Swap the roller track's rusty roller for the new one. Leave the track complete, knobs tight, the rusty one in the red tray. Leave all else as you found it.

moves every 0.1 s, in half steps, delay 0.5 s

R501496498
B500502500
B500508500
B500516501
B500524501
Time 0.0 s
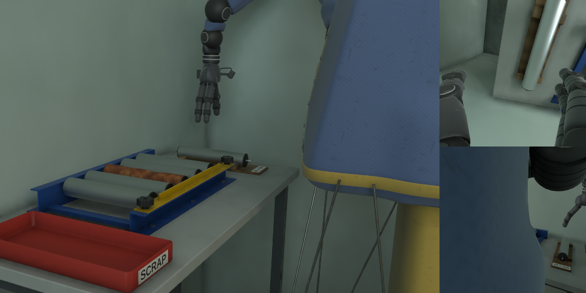C512 R489563677500600500474500404152t500408677i515590678m485590678e571412710

B500531502
B501538502
B501544502
B500551503
B500557503
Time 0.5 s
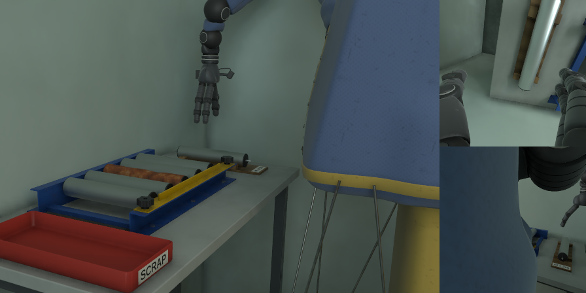C512 R488563673500600500474500403152t500408677i515590678m485590678e570412707

B500561503
B500565504
B500569504
B501571504
B501572504
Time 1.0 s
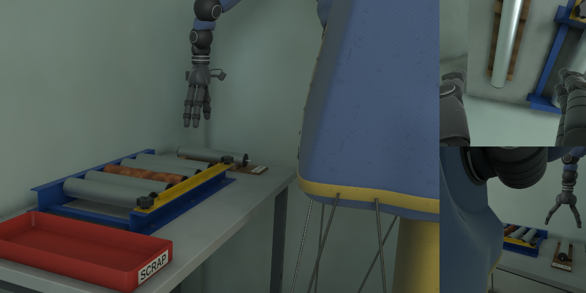C512 R481563652500600500475500403152t500408677i515590678m485590678e563412686

B501574504
B500572504
B500570504
B500568503
R501498498 B501565503
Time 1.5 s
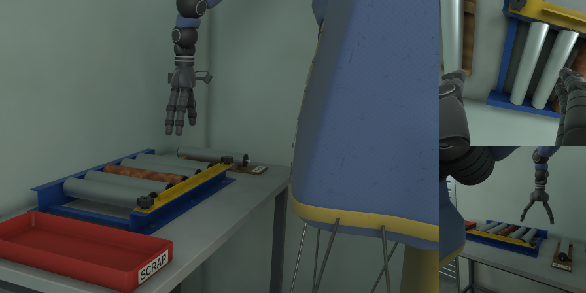C512 R470563612500600500476500403152t500408677i515590678m485590678e552412652

B501561503
B500557503
B500551503
B500546503
B500539502
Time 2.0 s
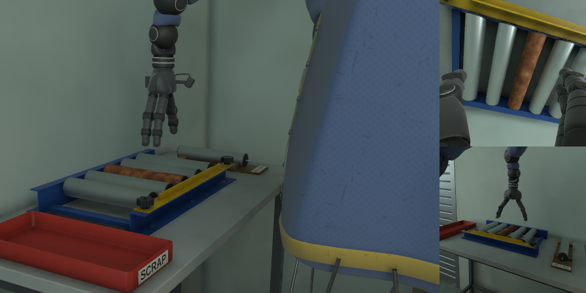C512 R459563574500600500477500403152t500408677i515590678m485590678e541412614

B500532502
B501524501
B501517501
B500509500
hold
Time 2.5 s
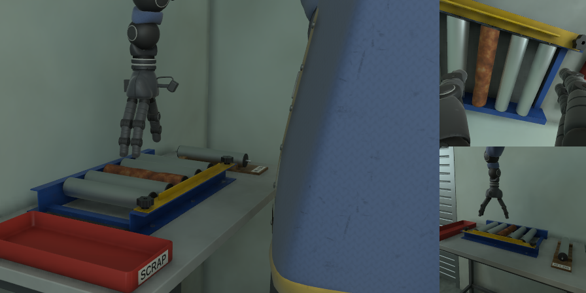C512 R451563545500600500478500402152t500408677i515590678m485590678e532412585

hold
hold
hold
hold
hold
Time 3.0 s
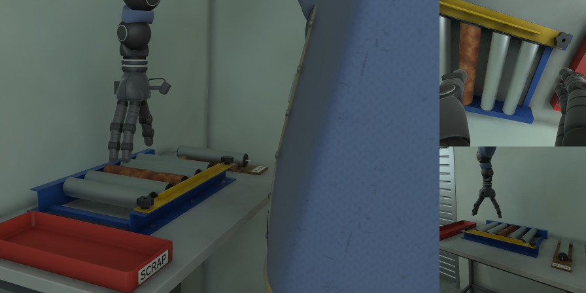C512 R449563535500600500479500402152t500408677i515590678m485590678e529412574

hold
Re507510504
R502496500
Re508512500
Re508512500
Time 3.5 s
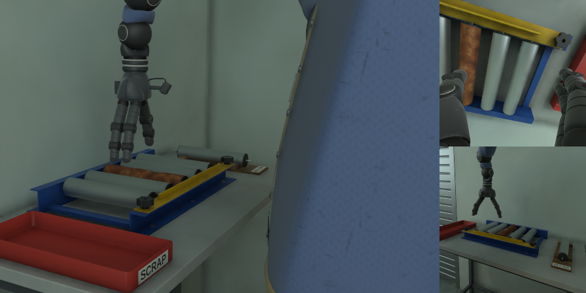C512 R449563535500600500479500402152t500408677i515590678m485590678e529412573

Re510516499
Re512516499
Re514518498
Re514518497
Re516520496
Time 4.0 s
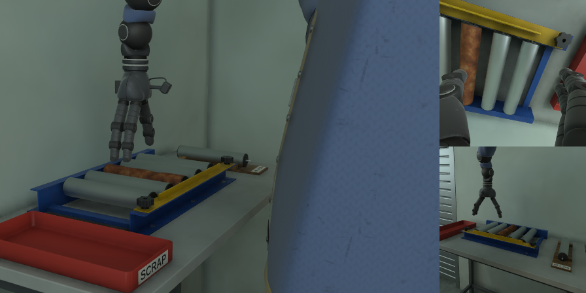C512 R449563536500600500479500402152t500408677i515590678m485590678e530413573

Re517522496
Re517524494
Re517524494
Re519526493
Re519528493
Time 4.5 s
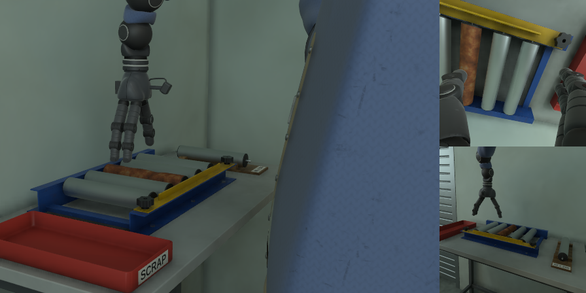C512 R449563536500600500479500402152t500408677i515590678m485590678e534416572

Re518528491
Re516528492
Re516528492
R501498498e516528492
Re516528490
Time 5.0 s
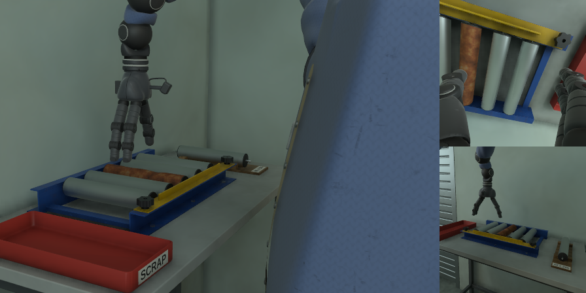C512 R449563536500600500479500402152t500408677i515590678m485590678e539421569

Re516528490
Re514530490
R500496498e514528490
Re514528488
Re514530488
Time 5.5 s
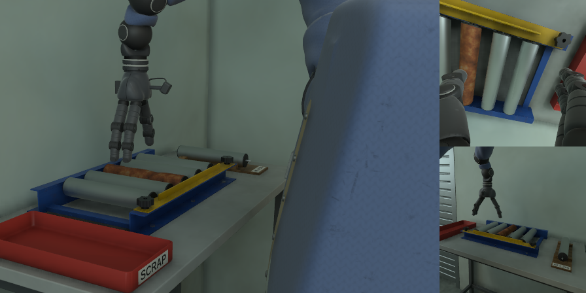C512 R449563536500600500479500402152t500408677i515590678m485590678e544428566

Re514530488
Re512530489
Re512528489
R501498498e512528489
Re509528487
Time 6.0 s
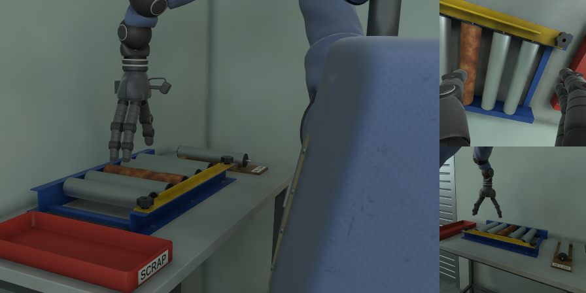C512 R449563536500600500479500402152t500408677i515590678m485590678e549434563

Re509528487
Re509528487
Re509528487
R501498498e507528486
R500498498502500500500e507528486
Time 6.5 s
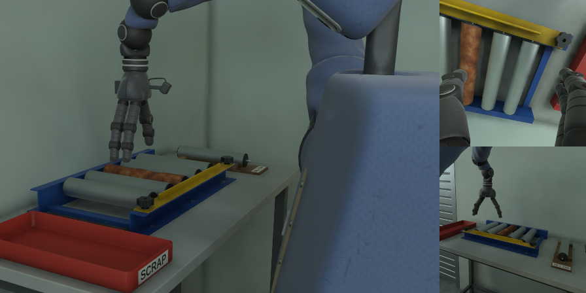C512 R449563536500600500479500402152t500408677i515590678m485590678e553441559

Re507530486
R501498498e508530483
Re510530483
Re507526486
R501498498e503520489
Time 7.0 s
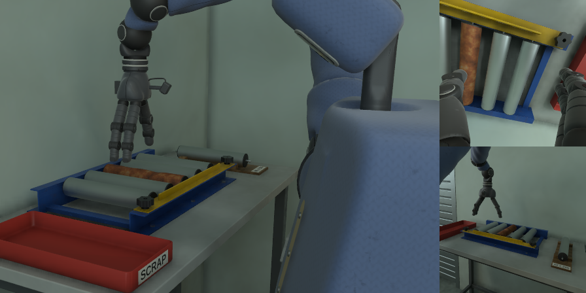C512 R449563536500600500479499402152t500408677i515590678m485590678e557448554

Re502518491
Re502518491
Re502516493
R501498498
Re500510498
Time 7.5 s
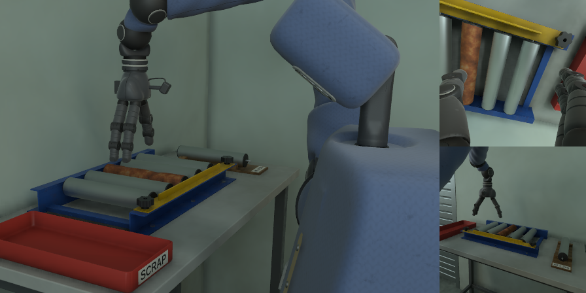C512 R449563536500600500479500402152t500408677i515590678m485590678e559455549

hold
Re500512498
R501498498
hold
hold
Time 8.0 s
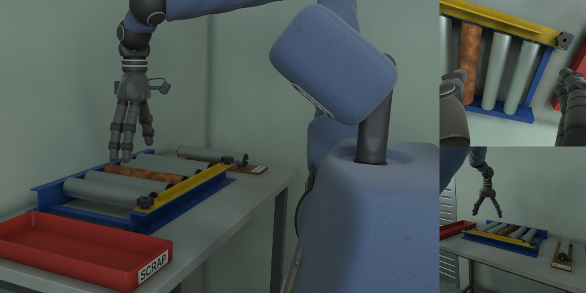C512 R449563536500600500479500402152t500408677i515590678m485590678e561458546

R501498498
hold
hold
R508498506500508500500t500505500i500495500m500495500e502518524
R517498516500518500500t500512500i500488500m500488500e507534546
R529500534500532500500t500511500i500489500m500489500e522538546
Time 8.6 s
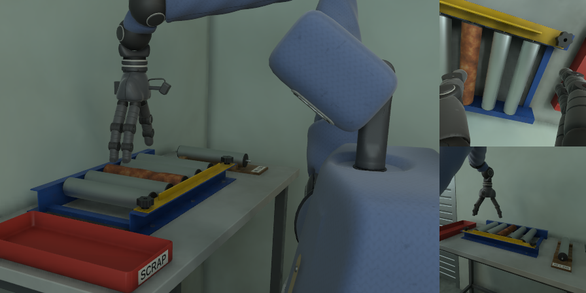C512 R449563536500600500479500402152t500408677i515590678m485590678e561460545

R538500546500544500500t500510499i500490499m500490499
R546500550502550500500t500507499i500490499m500490499e542518518
R549498554502554500500t500506500i500489500m500489500e544510510
R549498554502554500500t500506500i500488500m500488500e542514512
R547500556502554500500t500507500i500488500m500488500
R548502558501556498500t500508500i500488500m500488500e540518511
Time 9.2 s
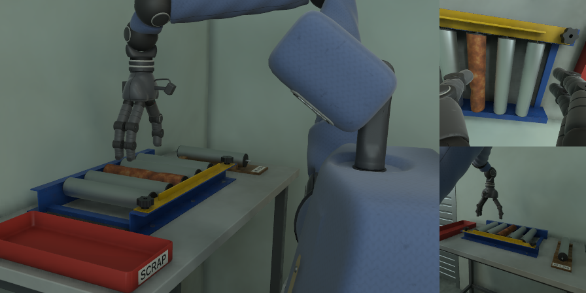C512 R452563540500600500466500406138t500419677i515579679m485579679e564465552

R547500556501554498500t500508500i500488500m500488500e538506496
R549500556502554500500t500508500i500488500m500488500e540490478
R549498556502554500500t500509500i500488500m500488500e538490480
R549498556502556500500t500509500i500488500m500488500e534504497
R547500556502554500500t500510500i500488500m500488500e531514507
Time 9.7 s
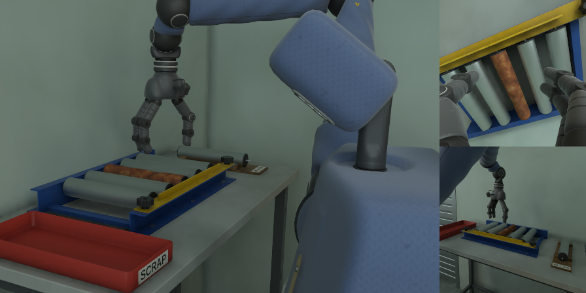C512 R464564555499600500425499434109t500430677i515562678m485562678e576470557

R547502556502554500500t500510500i500489500m500489500e528500487
R549500556502554500500t500511500i500495500m500495500e526492481
R549496554502554500500t500512500i500496500m500496500e524504496
R549498556502554500500t500512500
R548504558502554500500t500502500i500497500m500497500e519512503
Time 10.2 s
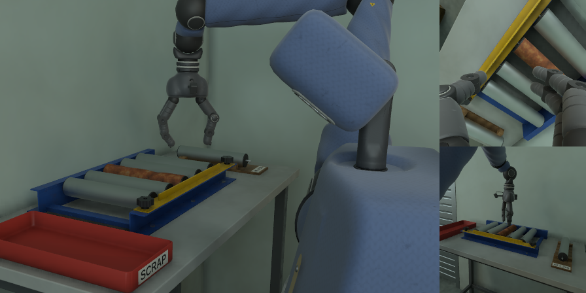C512 R478565572500600499401500484075t500445677i515542678m485542678e587470554

R547506556501554498500t500509498i500491498m500491498e513492484
R544510551501552498500t500502500i500499500m500499500e512496491
R543518549504548499500t500511498i500494499m500494499e517516510
R541528549504546499500t500500501i500504501m500504501e523530525
R538530544502542500500e519530526
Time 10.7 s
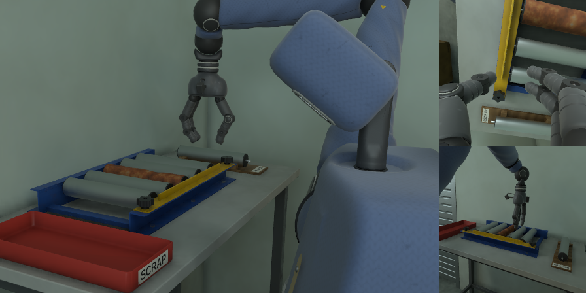C512 R491566588499600499406500534049t500462677i515533678m485533678e596472553

R526524530502530500500t500497501e510516514
R517514516502518500500e502502501
R510504506502510500500e498498499
hold
hold
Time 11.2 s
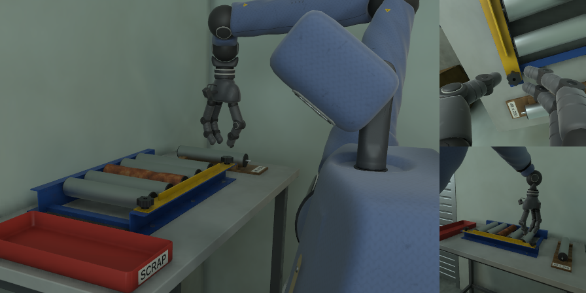C512 R503572603500600499432500573039t500468676i515529678m485529678e601474553

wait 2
R501496496
R500494494
hold
R503494495
hold
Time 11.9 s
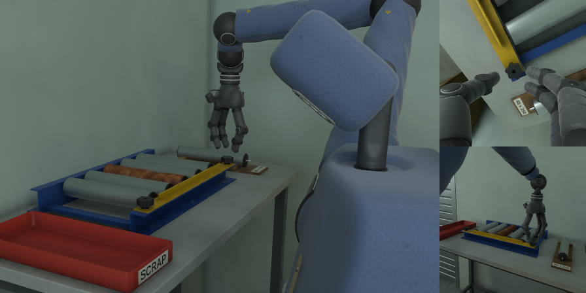C512 R506575607500600500441500581043t500466677i515532678m485532678e603475553

R501496498
hold
R500502498
R500506498
R500516500
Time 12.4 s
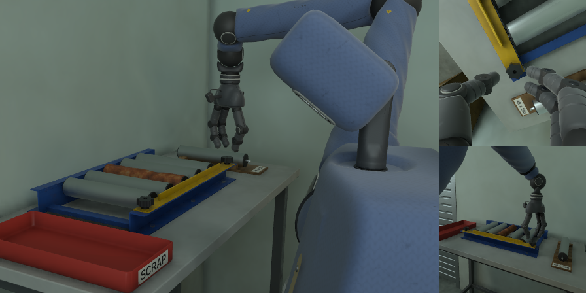C512 R506574606500600500441500581043t500466677i515532678m485532678e603475553

R498524500
R498526500
R500524498
R501520498
R501516498
R501510498
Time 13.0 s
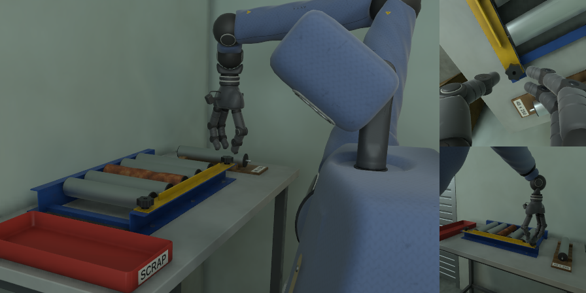C512 R506576606500600500441500581043t500466677i515532678m485532678e603476554

R501506498
hold
R501498498
hold
hold
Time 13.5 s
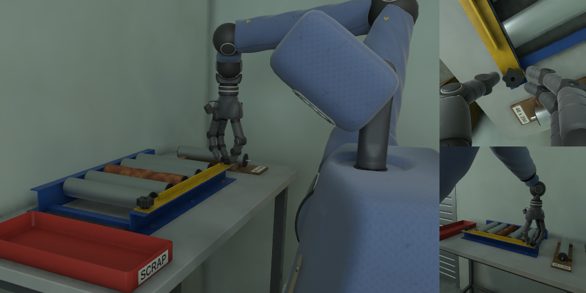C512 R505584607500600500441500581043t500466677i515532678m485532678e603480558

R501496498500498500500t500507500i500493500m500493500
R501496498500496500500t500512500i500488500m500488500
Rt500512500i500488500m500488500
R501498498500496500500t500504498i500497499m500497499
R500498500500492500500t500512494i500495496m500494496
R500498500500484500500t500521490i500488494m500487494
R500496500500452502500t500524490i500487495m500486494e493488489
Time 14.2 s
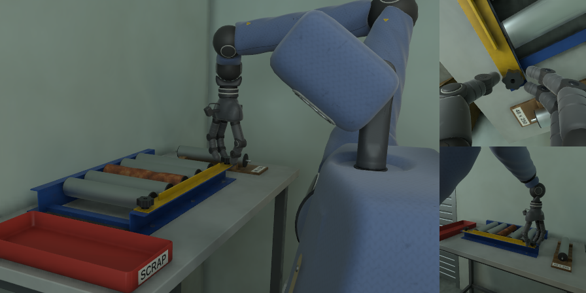C512 R505585607500600500441501581040t500468677i515531678m485531678e604480558

R500494500500418502500t500525490i500486496m500484495
R500494500500400500500
R498494500500396500500
R498494499500398500500e482472478
R498494499500396500500i500487495
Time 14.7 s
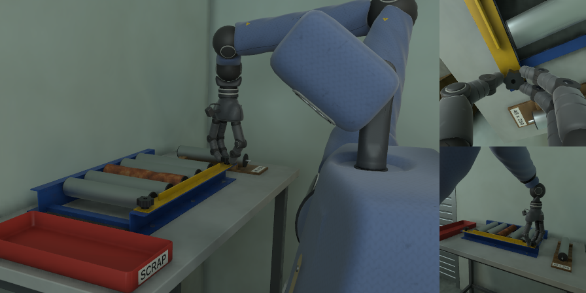C512 R505585607501600499435501576024t500474676i515520676m485522677e603480558

R498494499500398500500
R498494499499398502500e480474478
R497496497499396502500
R495496497500398500500
R495494497500398500500
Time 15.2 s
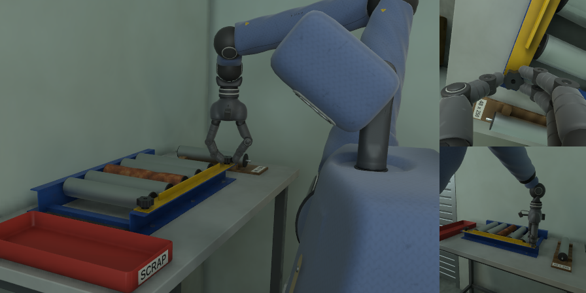C512 R506585607501600500400501501023t500474676i515519676m485521677e600473552

R495496495500400500500e475476475
R497496495500400502500
R496494493500402502500e490492492
R496496493498402500500e498502507
R496496493498400500500e499506511
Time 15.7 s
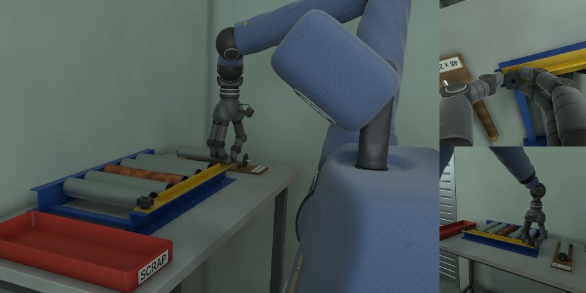C512 R506585607501600500440500420023t500474676i515519676m485521677e595465545

R496496493500402500500e500506508
R498496492500402500500e500506506
R498496490498402500500e498504507
R498496490498400500500e498504509
R500496492500402500500e500504508
